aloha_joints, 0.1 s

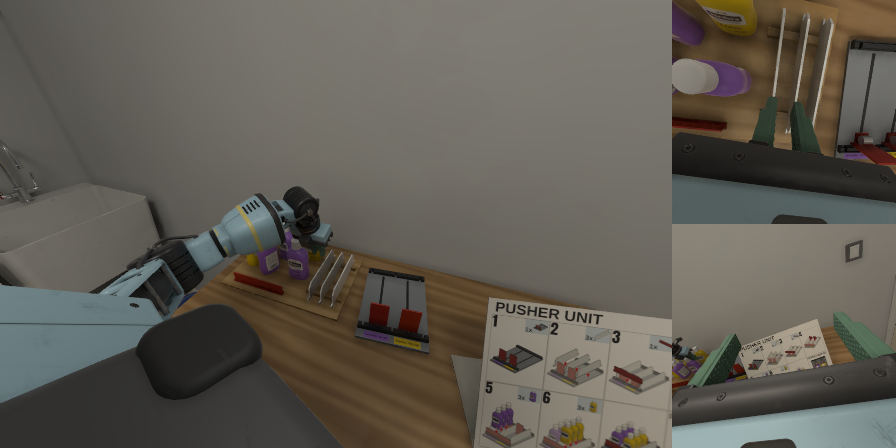R joints 28 52 56 139 -89 80 15, 337 -393 1331, 91 40 -8, 39 -92 -8, 110. L joints 58 60 -35 86 -121 83 30, 544 503 962, 33 7 -94, 28 -96 2, 17. Torso joints 486. Base. Head 41 31. Camera 122 59 1432, 64 56 -52, 66 -75 0
[1.021, 1.046, -0.607, 1.503, -2.112, 1.443, 0.518, 0.16, 0.484, 0.907, 0.981, 2.432, -1.556, 1.403, 0.261, 1.00, 0.486, 0.000, 0.000, 0.000, 0.722, 0.546]

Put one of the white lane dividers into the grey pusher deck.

[1.043, 1.019, -0.627, 1.433, -2.149, 1.464, 0.542, 0.16, 0.484, 0.906, 0.982, 2.432, -1.555, 1.404, 0.261, 1.00, 0.486, 0.000, 0.000, 0.000, 0.721, 0.546]
